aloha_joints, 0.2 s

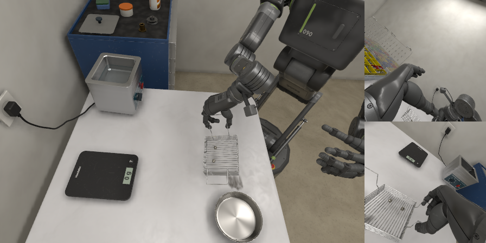R joints 56 -6 -34 72 -5 -114 77, 575 -58 930, -6 14 -99, 61 -78 -14, 33, tips 14 3 124, 20 63 125, 6 38 105, -12 58 121, -28 89 109. L joints 21 20 12 103 93 -50 22, 530 214 1106, 22 -97 2, -93 -22 -31, 96, tips 15 12 123, 21 -106 124, 4 -106 125, -13 -107 122, -28 -104 102. Torso joints 302. Camera 974 141 1503, -45 -40 -80, -71 70 5
[0.364, 0.352, 0.208, 1.800, 1.621, -0.875, 0.389, 1.00, 0.015, 0.012, 0.123, 0.021, -0.106, 0.124, 0.004, -0.106, 0.125, -0.013, -0.107, 0.122, -0.028, -0.104, 0.102, 0.978, -0.099, -0.585, 1.259, -0.082, -1.995, 1.351, 0.34, 0.014, 0.003, 0.124, 0.020, 0.063, 0.125, 0.006, 0.038, 0.105, -0.012, 0.058, 0.121, -0.028, 0.089, 0.109, 0.302]

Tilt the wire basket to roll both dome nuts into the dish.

[0.364, 0.352, 0.208, 1.801, 1.621, -0.875, 0.389, 1.00, 0.015, 0.012, 0.123, 0.021, -0.106, 0.124, 0.004, -0.106, 0.125, -0.013, -0.107, 0.122, -0.028, -0.104, 0.102, 1.072, -0.148, -0.579, 1.087, 0.070, -1.966, 1.512, 0.18, 0.012, 0.013, 0.124, 0.020, 0.050, 0.121, 0.005, 0.044, 0.110, -0.011, 0.049, 0.117, -0.028, 0.089, 0.109, 0.302]
